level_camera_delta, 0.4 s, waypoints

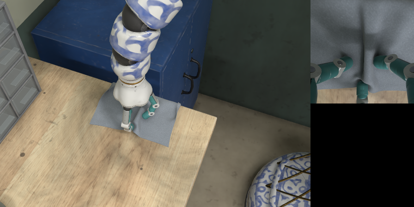R -53 745 519, 0 100 0, 66 0 -75, 38, tips 0 -24 146, 23 14 146, -26 15 146. Camera 760, 0 80 60, 100 0 0

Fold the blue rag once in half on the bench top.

R501502502500500500492t500509500i494496500m497502501
